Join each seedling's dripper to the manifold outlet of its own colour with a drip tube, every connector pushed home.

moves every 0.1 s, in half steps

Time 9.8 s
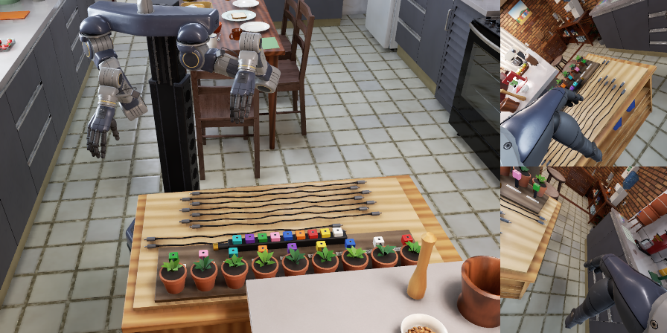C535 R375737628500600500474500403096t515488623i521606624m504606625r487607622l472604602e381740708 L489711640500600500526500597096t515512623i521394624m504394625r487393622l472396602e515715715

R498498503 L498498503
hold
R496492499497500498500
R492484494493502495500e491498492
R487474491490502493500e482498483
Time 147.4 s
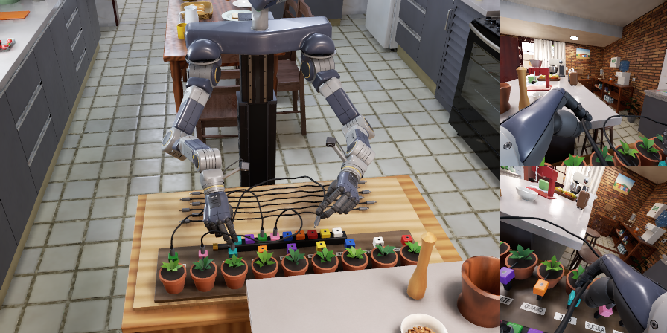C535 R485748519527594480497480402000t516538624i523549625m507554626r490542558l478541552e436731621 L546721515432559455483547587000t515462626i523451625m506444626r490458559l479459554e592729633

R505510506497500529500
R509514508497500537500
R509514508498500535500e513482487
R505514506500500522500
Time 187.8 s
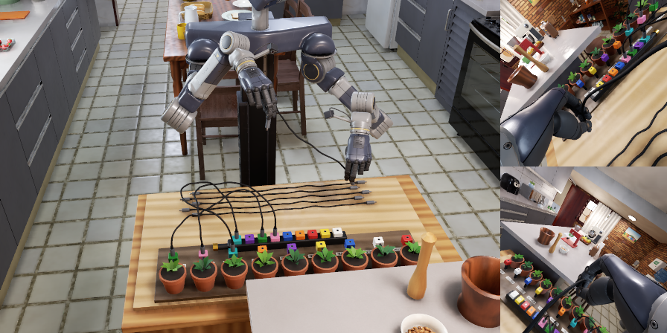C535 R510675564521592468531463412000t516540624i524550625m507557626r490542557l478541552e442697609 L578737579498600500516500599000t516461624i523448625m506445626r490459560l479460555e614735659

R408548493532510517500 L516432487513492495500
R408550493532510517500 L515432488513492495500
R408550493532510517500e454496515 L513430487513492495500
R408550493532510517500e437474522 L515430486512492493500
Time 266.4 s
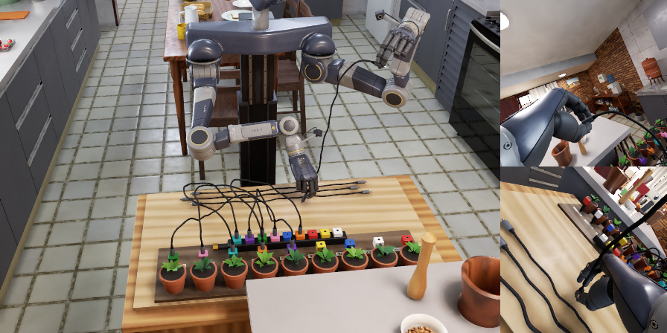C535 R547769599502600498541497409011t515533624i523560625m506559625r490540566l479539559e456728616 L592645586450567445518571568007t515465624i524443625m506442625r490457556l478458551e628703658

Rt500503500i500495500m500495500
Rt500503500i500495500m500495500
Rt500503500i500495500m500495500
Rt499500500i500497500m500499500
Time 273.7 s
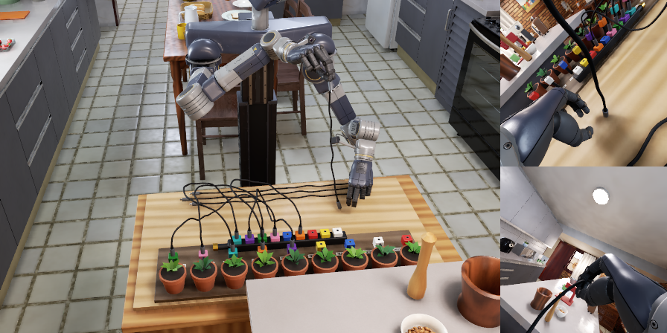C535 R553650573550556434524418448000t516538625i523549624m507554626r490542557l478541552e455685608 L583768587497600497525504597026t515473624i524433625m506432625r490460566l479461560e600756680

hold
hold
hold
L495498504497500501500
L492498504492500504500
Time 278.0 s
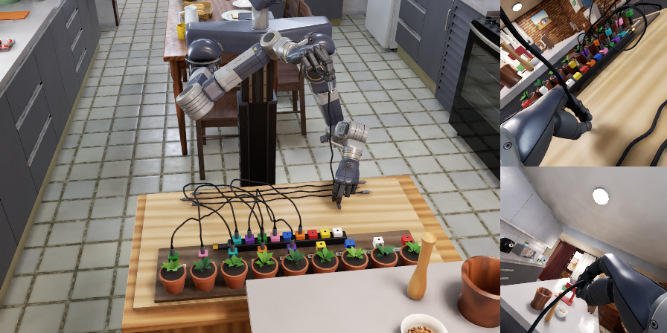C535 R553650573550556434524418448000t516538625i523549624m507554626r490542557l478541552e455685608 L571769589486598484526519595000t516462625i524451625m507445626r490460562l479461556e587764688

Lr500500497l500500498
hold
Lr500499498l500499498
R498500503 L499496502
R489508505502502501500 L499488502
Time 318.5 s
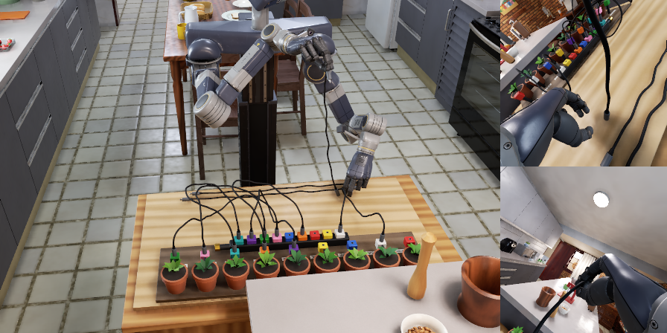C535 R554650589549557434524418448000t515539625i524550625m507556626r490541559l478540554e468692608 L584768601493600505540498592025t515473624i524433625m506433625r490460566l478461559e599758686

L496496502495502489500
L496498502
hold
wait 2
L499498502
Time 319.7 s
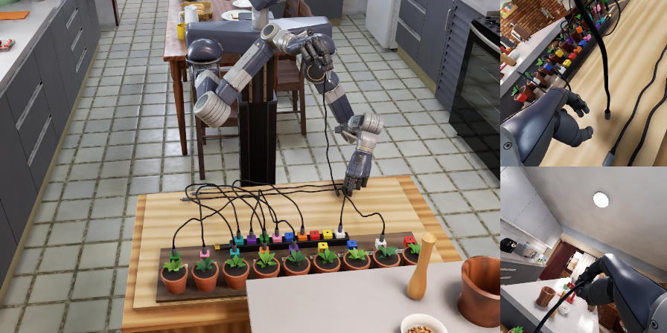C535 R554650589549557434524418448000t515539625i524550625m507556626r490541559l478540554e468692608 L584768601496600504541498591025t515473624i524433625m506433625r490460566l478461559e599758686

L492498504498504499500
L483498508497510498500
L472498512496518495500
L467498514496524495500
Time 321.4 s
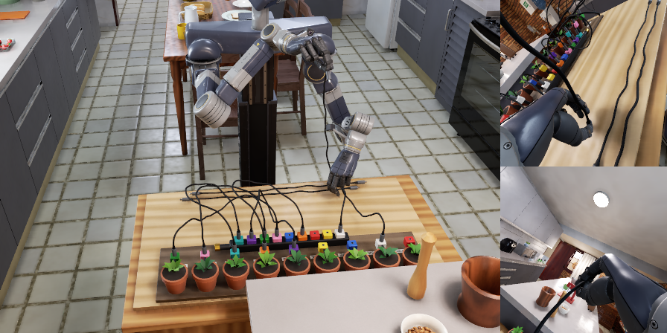C535 R554650589549557434524418448000t515539625i524550625m507556626r490541559l478540554e468692608 L573769606497600503556499583020t515470624i524435625m506435625r490460566l479461559e594761688

L491500506500500500500t500496499i500503500m500503499r500500497l500500498
Lt500501500i500500501m500499500r499500500l500500501
Li500499500m500498500r500500501l500500501
Lt500499501i500504500m500503501
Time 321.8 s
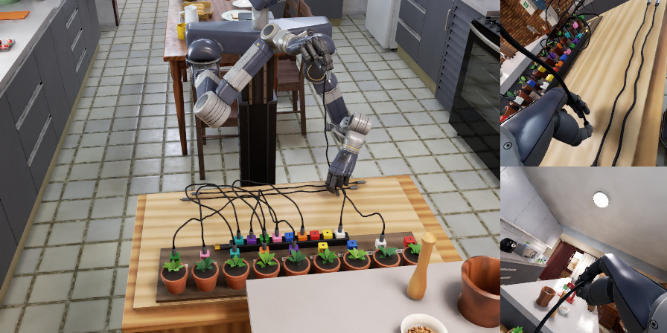C535 R554650589549557434524418448000t515539625i524550625m507556626r490541559l478540554e468692608 L572769607497600503556499583020t515471624i524436625m506435625r490460566l479461559e593761689

Li500506500
Lt500496500m500505500
Lt500496500i500506500m500506500
Lt500496500i500506500m500505500
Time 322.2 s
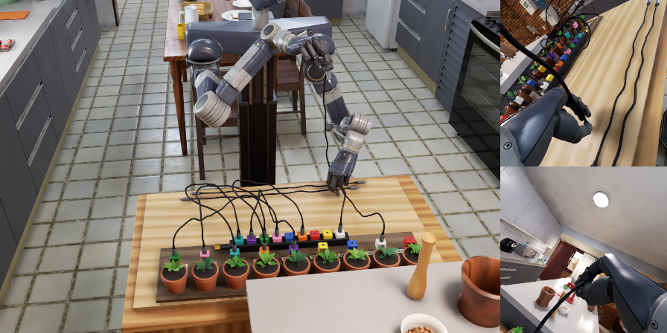C535 R554650589549557434524418448000t515539625i524550625m507556626r490541559l478540554e468692608 L572769607497600503556499583008t515466624i524443626m506442626r490460566l479461559e593761689

Lt500496500i500506500m500505500
Lt499496500i500505499m500506499
Lt499496500
Lt500498499m500501499
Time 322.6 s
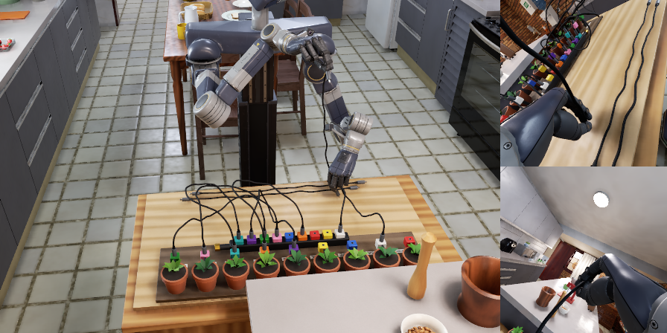C535 R554650589549557434524418448000t515539625i524550625m507556626r490541559l478540554e468692608 L572769607497600503556499583001t515463625i524449625m506446626r490460566l479461559e593761689

Lt500492497i499504499m500504498r500500498l500500498
Lm500505498r500500497
Lr500500497l501500497
Lr500500497
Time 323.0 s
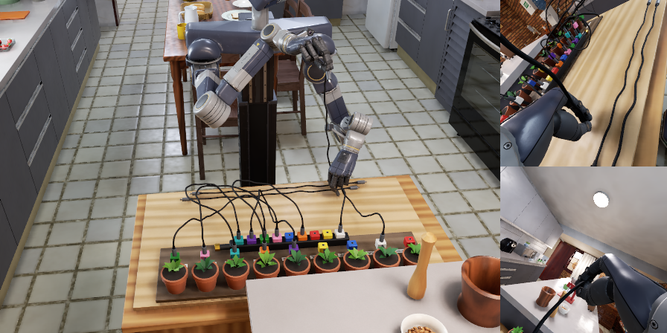C535 R554650589549557434524418448000t515539625i524550625m507556626r490541559l478540554e468692608 L572769607497600503556499583000t515463624i524451625m507446626r490460563l479461557e593761689

Lr500500497l501499498
Lr500500497l500500498
hold
Lr500499498l500500498
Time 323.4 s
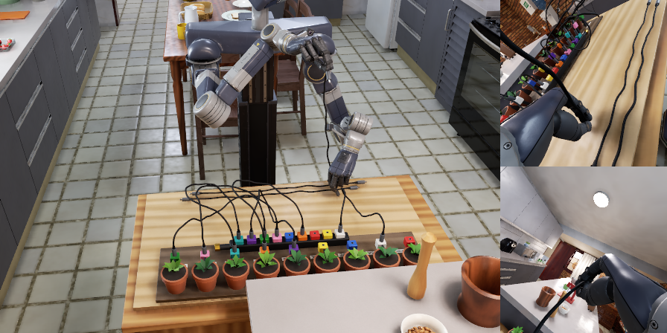C535 R554650589549557434524418448000t515539625i524550625m507556626r490541559l478540554e468692608 L572769607497600503556499583000t515463624i524451625m507446626r490460560l479460555e593761689

hold
R498500503 L498496503
R491508503503502499500 L498488503r500499499l500499499
R483520503504502501500 L502476501
R472536502508504503500 L510454500499496502500e540478481
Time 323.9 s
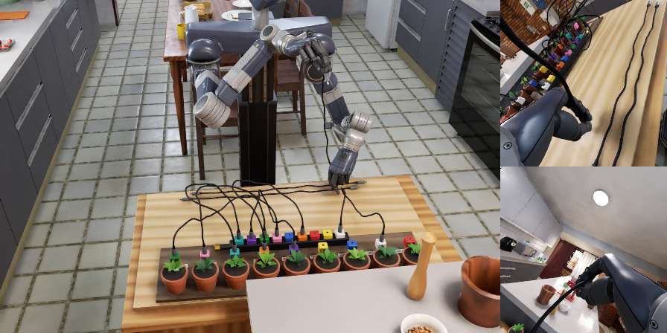C535 R553652589548558434524419446000t515539625i524550625m507556626r490541559l478540554e467694608 L572767607497600503556499583000t515463624i524451625m507446626r490459558l478459553e595760687

R463550504511506505500 L521434497497494501500
R459558503513506506500e470526499 L538422494494488501500
R456560504513508506500 L552418492492484504500
R456560504513508506500t500508498i499499499r500501499 L562418491491482503500
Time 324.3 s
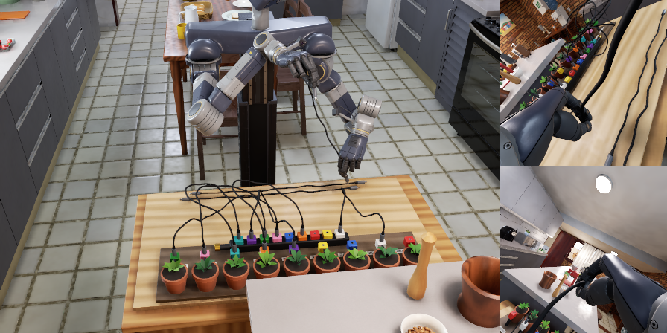C535 R544664589543565437524425438000t515539625i524550625m507556626r490541559l478540554e461699608 L580751605495600499549504587000t515463624i524451625m507446626r490458558l478459553e606753683

R456560504515506506500t500508497i499498499l501501499 L564416491491480503500
R456560504515508506500r500501499 L566416489491480503500
R456560504514508507500 L566416489491480503500
R457560502514508507500r500500499l500500499e467532506 L564416491491482503500e546448485
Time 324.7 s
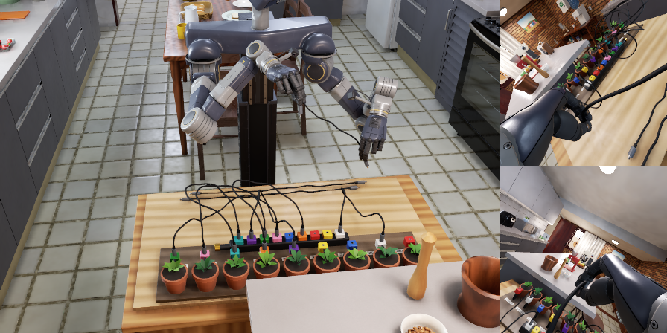C535 R535678590536573443524433429000t515539624i523549625m507556626r490542558l479541553e456708609 L595733602493599490535511593000t515463624i524451625m507446626r490458558l478459553e615744679

R456560501513508506500e463532509 L564416491492482504500e545446487
R456560504513506506500e465536512 L564416491492480504500e539446485
R456562504514506507500e468540515 L563416490491480503500e533446486
R458560498514508507500e470538516 L561420486489480502500
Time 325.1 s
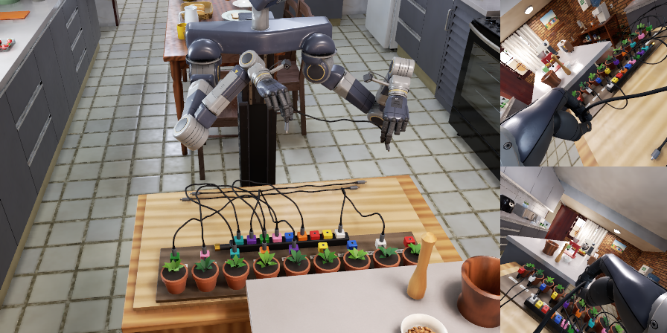C535 R526692590530580449523442422000t515539624i523549625m507556626r490542558l478541552e448715611 L609715599492598483521518596000t515463624i524451625m507446626r490458558l478459553e624732676

R463554490513508506500e470534516 L558426479491482503500
R476540467512506503500e474524514 L548446462493484503500
R489526442511506505500 L536466440494484501500
R500514415511506505500 L525486420493486500500
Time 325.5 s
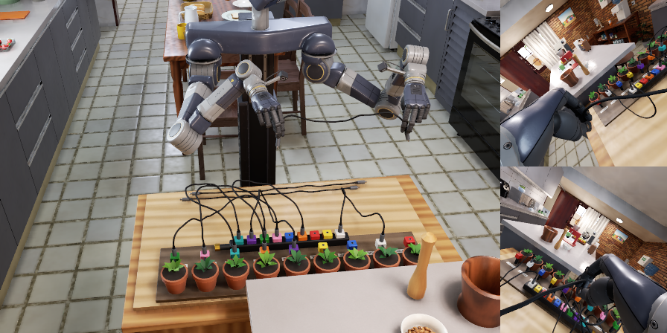C535 R520701585525585454521449416000t515539624i523549625m507556626r490542558l478541552e443721614 L620703593492597477510524597000t515463624i524451625m507446626r490458558l478459553e628722671

R510506400509504504500 L519498409493488500500
R513500395508504503500e511480491 L516504402494488501500
R515500396508504503500e516472487 L515504404494488501500
R513500395508506503500e525468485 L514504405493488500500
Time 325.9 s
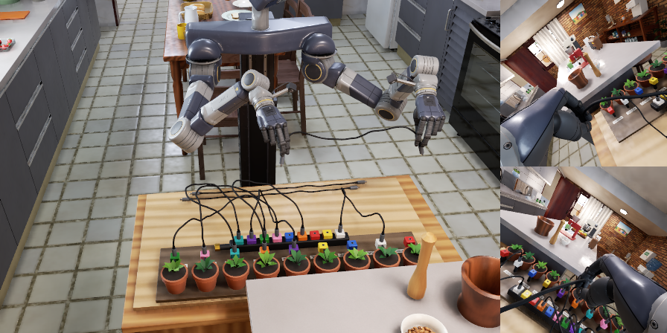C535 R523703560520590461519458411000t515539624i523549625m507556626r490542558l478541552e446717612 L625703569493596472499528596000t515463624i524451625m507446626r490458558l478459553e625718660

R515498396508506503500e533470486 L514504405492488502500
R516498395506504502500e541464487 L515502404492488502500
R516500395506504502500e545458487 L515504404494488501500
R513498395506504502500e554452488 L512506404494490501500
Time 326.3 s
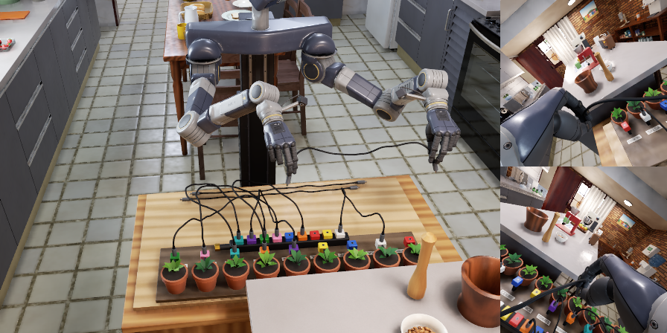C535 R526704540517593466517464408000t515539624i523549625m507556626r490542558l478541552e454708609 L629703550494595468492531595000t515463624i524451625m507446626r490458558l478459553e621711649

R513500402506504502500e559448492 L509508409494490501500
R517506422502504497500 L493520425497492505500
R519512447499502487500 L474536446502494508500
R520520475495498479500 L454556468507498514500
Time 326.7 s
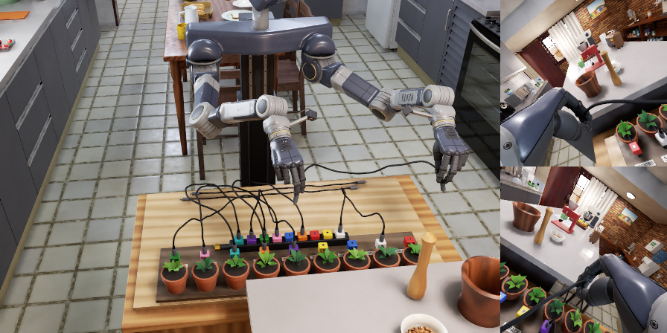C535 R530706519518594470514468406000t515539624i523549625m507556626r490542558l478541552e464701608 L628709531492594467484531594000t515463624i523451625m507446626r490458558l478459553e614706639

R521526495494496474500 L441570487509500518500
R521530505491496470500 L449584497509502518500
R522532507493496468500 L468590500509502516500
R523532506494496469500 L484590502508502513500e488528499
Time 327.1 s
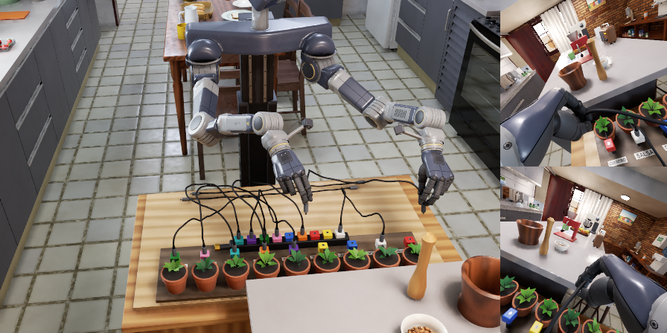C535 R535712518535588467510461408000t515539624i523549625m507556626r490542558l478541552e462712610 L619724529480594473481523595000t515463624i523451625m507446626r490458558l478459553e609714637

R523532506493494471500 L494582501506500509500
R520532506493494471500 L501566503502500504500
R517528507495496472500 L498550503
R511522505496498481500 L495534504
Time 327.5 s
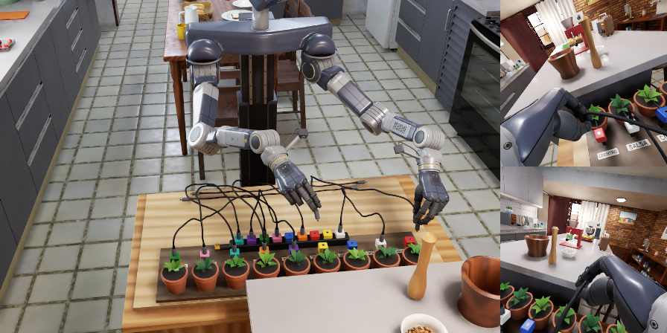C535 R542720519556575465504455411000t515539624i523549625m507556626r490542558l478541552e461723613 L618742528475594477481519596000t515463624i523451625m507446626r490458558l478459553e608720639

R508514503496498488500 L497520505
L498508503
R499500504499500497500
hold
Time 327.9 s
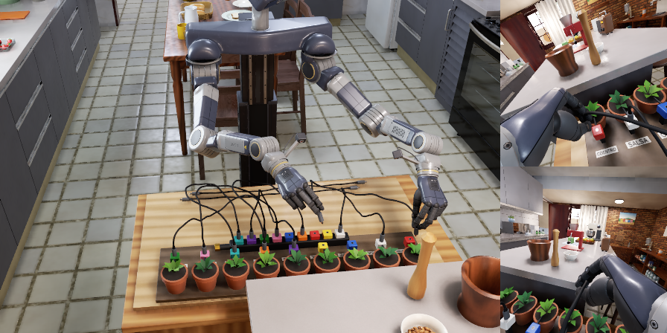C535 R544721519561571464502454411000t515539624i523549625m507556626r490542558l478541552e461726615 L618745528475594476481519596000t515463624i523451625m507446626r490458558l478459553e607721639

hold
hold
hold
L497496505
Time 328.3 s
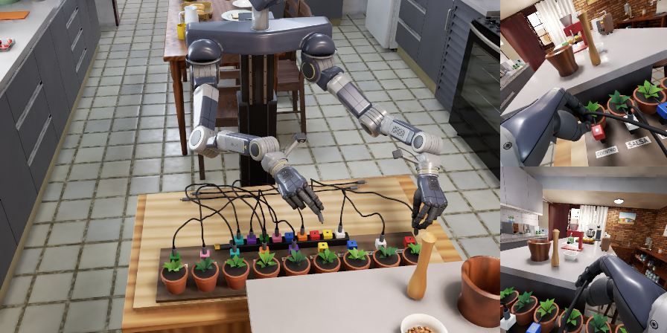C535 R543721519561571464501454411000t515539624i523549625m507556626r490542558l478541552e461726615 L618745528475594476481519596000t515463624i523451625m507446626r490458558l478459553e607721639

hold
hold
hold
L492498502
L487500501
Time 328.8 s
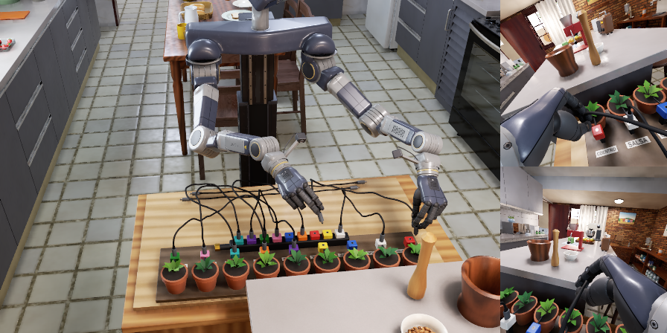C535 R544721519561571464502454411000t515539624i523549625m507556626r490542558l478541552e461726615 L617745529475594476481519596000t515463624i523451625m507446626r490458558l478459553e607722639

L483500500501500503500
L481502499
L486502500
L489500502499500502500
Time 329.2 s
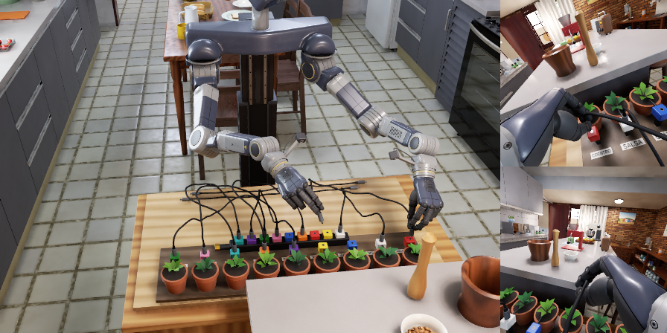C535 R543721519561571464502454411000t515539624i523549625m507556626r490542558l478541552e461726615 L615746528474594477481519596000t515463624i523451625m507446626r490458558l478459553e607722639

hold
L496498502
hold
L496496502
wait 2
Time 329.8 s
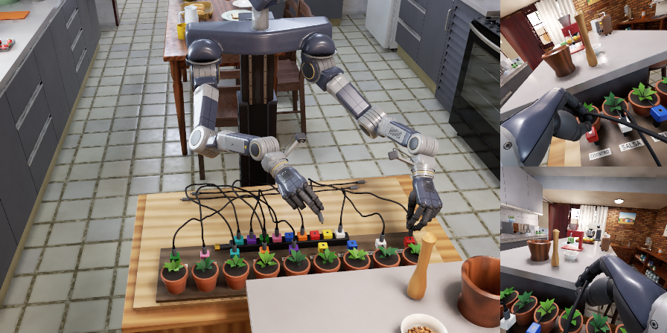C535 R543721519561571464502454411000t515539624i523549625m507556626r490542558l478541552e461726615 L614746528473593476480519596000t515463624i523451625m507446626r490458558l478459553e606723639

L499498504
hold
L498502503
L498504503
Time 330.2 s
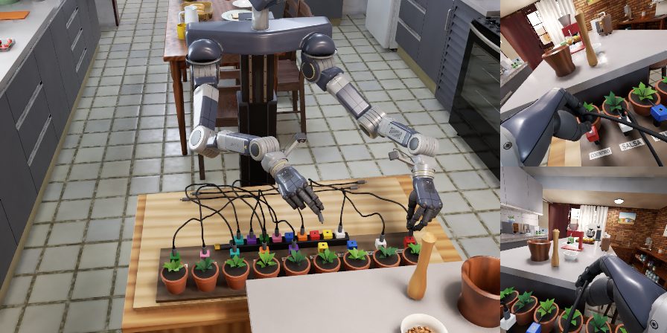C535 R544721519561571464502454411000t515539624i523549625m507556626r490542558l478541552e461726615 L614746528473593476480519596000t515463624i523451625m507446626r490458558l478459553e606723639

L498504503502500501500
L498502503
L496502502
L496504502
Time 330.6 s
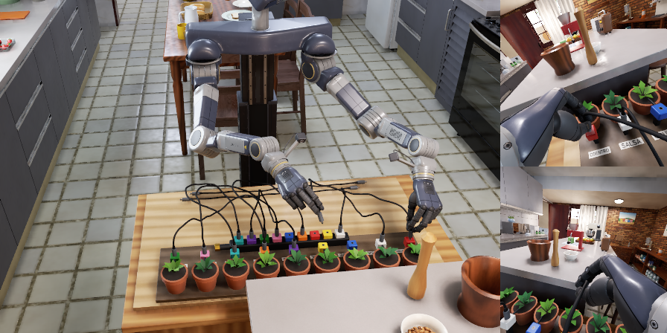C535 R543721519561571464502454411000t515539624i523549625m507556626r490542558l478541552e461726615 L614747528472593477480518596000t515462624i523451625m507446626r490458558l478459553e606723639

L498506503
L498506503
L498506503
L497506505501500496500
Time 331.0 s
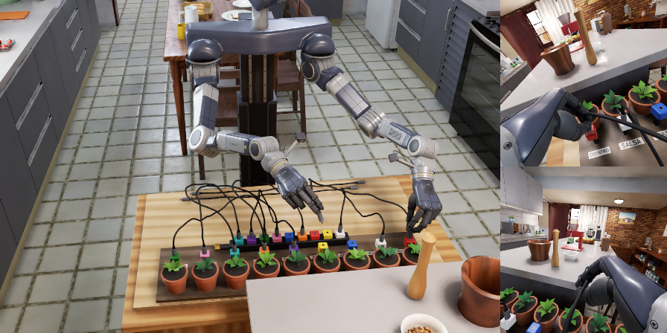C535 R543721519561571464501454411000t515539624i523549625m507556626r490542558l478541552e461726615 L614748528473593476480519596000t515462624i523451625m507446626r490458558l478459553e606723639

L497506505500500486500
L497508505501500477500
L495510507502500472500
L495510507502500472500
